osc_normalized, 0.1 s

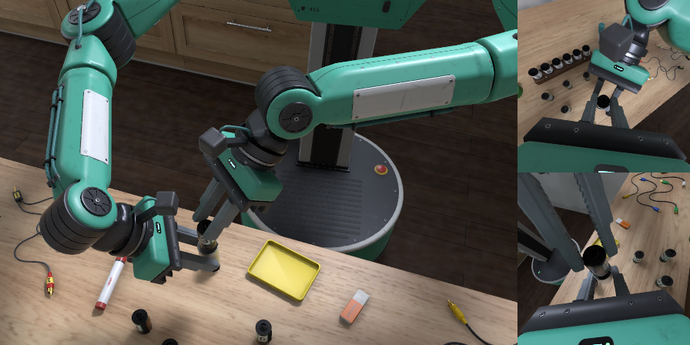R 719 -178 124, -29 64 -71, 91 41 -1, 30. L 715 -171 202, 39 -45 -80, -76 -65 -1, 25. Camera 1066 -36 749, -64 -11 -76, -17 98 0

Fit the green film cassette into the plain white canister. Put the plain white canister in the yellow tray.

[0.000, 0.001, 0.000, 0.000, 0.000, 0.000, 0.63, 0.002, -0.003, -0.004, 0.006, 0.009, 0.000, 0.73]
